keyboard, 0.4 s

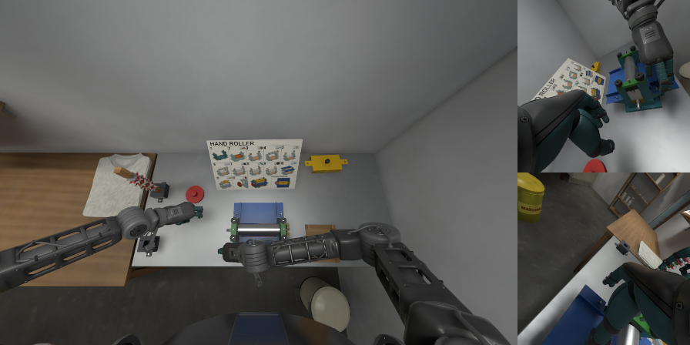R -86 787 -42, 13 98 13, -99 14 -6, 96, tips 15 -12 123, 23 102 125, 6 106 125, -10 40 66. L -268 726 85, 1 100 0, -88 1 -47, 31, tips 16 -24 124, 24 -70 125, 6 -70 125, -10 -40 66. Base. Head 0 69. Camera 1722, 0 93 36, 100 0 0

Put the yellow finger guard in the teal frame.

R> d15 r51 w11 e2 j1 index 0 -2 0 middle 0 -2 0 L> x1
